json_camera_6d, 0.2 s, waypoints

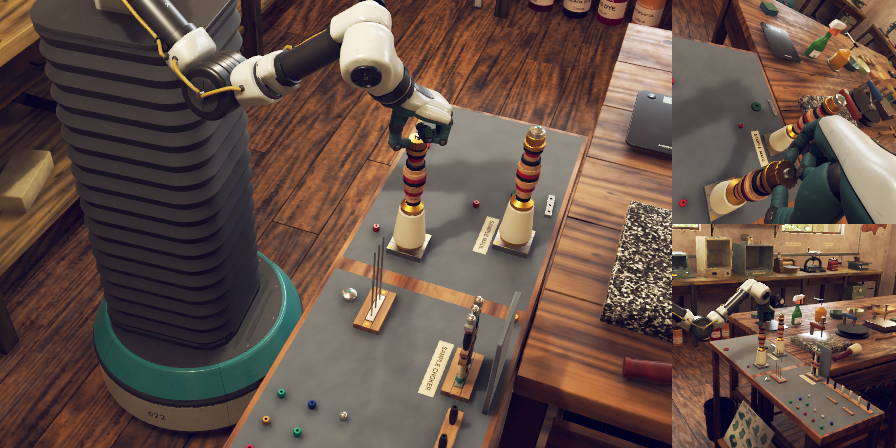R 132 -124 1337, -2 74 68, 93 -24 28, 13, tips 17 26 106, 18 66 107, 7 43 72, -10 40 64, -21 39 58. Base. Camera 1895, 1 -74 -67
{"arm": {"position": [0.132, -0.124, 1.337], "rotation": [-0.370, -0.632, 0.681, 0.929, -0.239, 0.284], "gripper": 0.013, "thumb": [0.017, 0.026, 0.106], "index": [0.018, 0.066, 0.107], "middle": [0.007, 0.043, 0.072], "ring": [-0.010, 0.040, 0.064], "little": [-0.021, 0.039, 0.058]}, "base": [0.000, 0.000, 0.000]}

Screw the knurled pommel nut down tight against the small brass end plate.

{"arm": {"position": [0.133, -0.125, 1.337], "rotation": [0.514, -0.576, 0.636, 0.858, 0.352, -0.375], "gripper": 0.000, "thumb": [0.018, 0.037, 0.103], "index": [0.020, 0.055, 0.103], "middle": [0.007, 0.043, 0.067], "ring": [-0.010, 0.040, 0.060], "little": [-0.020, 0.039, 0.056]}, "base": [0.001, 0.000, 0.000]}
